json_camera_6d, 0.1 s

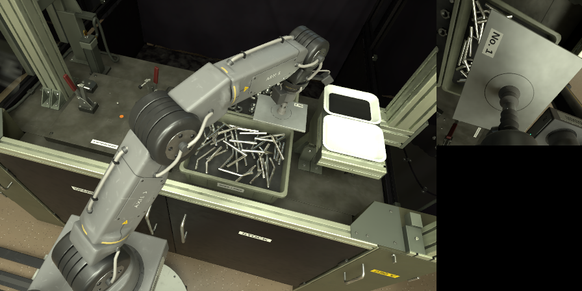R 172 -93 757, -7 58 81, 43 75 -49, 0. Base. Camera 1553, 7 -58 -81
{"arm": {"position": [0.172, -0.093, 0.757], "rotation": [0.899, -0.315, 0.306, 0.432, 0.754, -0.495], "gripper": 0.000}, "base": [0.000, 0.000, 0.000]}

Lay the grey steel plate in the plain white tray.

{"arm": {"position": [0.172, -0.094, 0.755], "rotation": [0.899, -0.315, 0.306, 0.432, 0.754, -0.495], "gripper": 0.000}, "base": [0.000, -0.060, 0.001]}
